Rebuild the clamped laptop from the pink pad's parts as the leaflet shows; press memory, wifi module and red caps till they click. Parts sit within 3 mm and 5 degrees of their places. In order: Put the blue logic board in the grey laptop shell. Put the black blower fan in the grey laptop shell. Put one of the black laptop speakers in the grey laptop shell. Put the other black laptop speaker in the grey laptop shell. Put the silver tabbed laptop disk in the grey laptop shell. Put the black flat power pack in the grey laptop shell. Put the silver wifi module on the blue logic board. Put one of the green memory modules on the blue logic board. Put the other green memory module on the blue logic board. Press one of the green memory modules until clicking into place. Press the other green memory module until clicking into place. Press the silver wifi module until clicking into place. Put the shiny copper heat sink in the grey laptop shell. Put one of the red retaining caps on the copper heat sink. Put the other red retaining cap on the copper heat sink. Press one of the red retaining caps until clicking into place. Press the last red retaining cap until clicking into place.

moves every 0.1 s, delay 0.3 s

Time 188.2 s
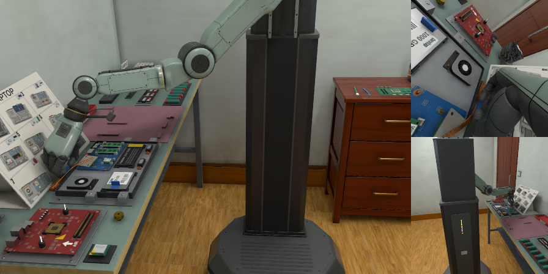C525 R389651527475594525466515407009t522535629i524574631m508552590r486548579e491580567

R500498500m500500496r500500497
R500495500t502514494i503486493m500500496r500500497
R500491500m500500496r500501497
R501487500
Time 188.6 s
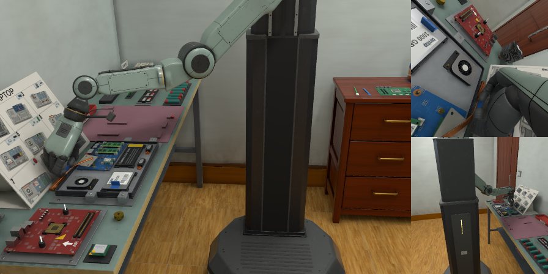C525 R389651527475594524466515407006t522537628i524573630m508552585r486548575e491580567

R501485500m500500496r500501497
R500485500
R500490500m500501498r500501497
hold
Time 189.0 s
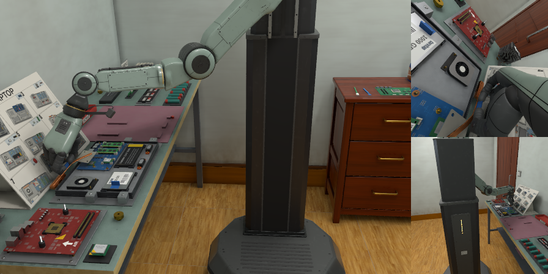C525 R389647527475594524466515407006t522538628i525573631m508552580r486549571e492580567

hold
hold
R505498499496497500500
R509497498491493501500
